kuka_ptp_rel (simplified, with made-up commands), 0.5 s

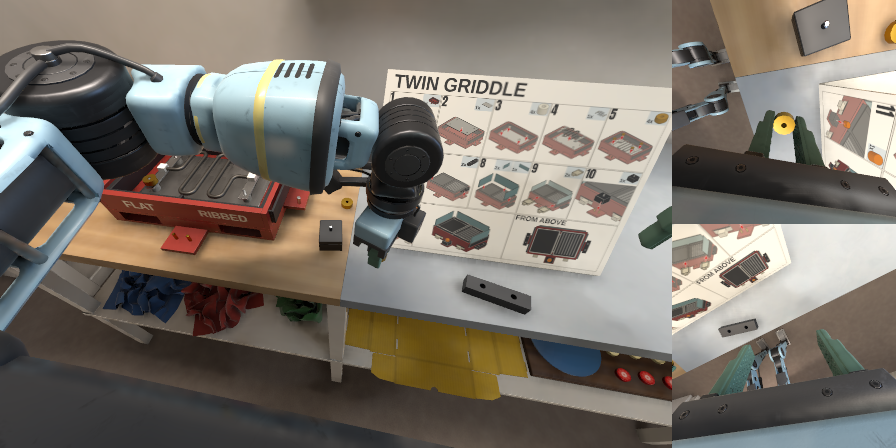R joints 140 68 -90 115 105 -104 -117, 426 -346 196, 1 0 -100, -25 -97 0, 80. L joints 125 11 -97 97 96 -83 -27, 455 -14 63, 1 0 -100, 92 -38 1, 25. Torso joints 387. Base. Head 10 50. Camera 197 13 435, 63 11 -77, 17 -98 0

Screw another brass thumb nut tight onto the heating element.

R: PTP_REL {A1 -0.08, A2 0.09, A3 -0.08, A4 0.01, A5 -0.07, A6 0.09, A7 -0.10}
L: PTP_REL {A1 3.74, A2 14.92, A3 2.25, A4 2.38, A5 3.33, A6 -4.97, A7 7.76}
L: GRIP(0.0)
